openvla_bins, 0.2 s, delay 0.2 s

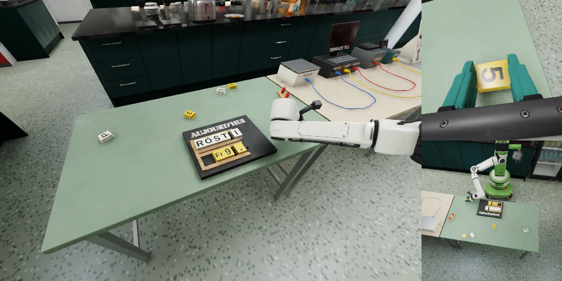R 412 -46 678, 73 24 64, 33 69 -64, 43. Base. Head -29 47. Camera 495, 0 -68 -73

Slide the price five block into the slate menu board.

124 108 105 128 117 116 91 128 128 128 128 128
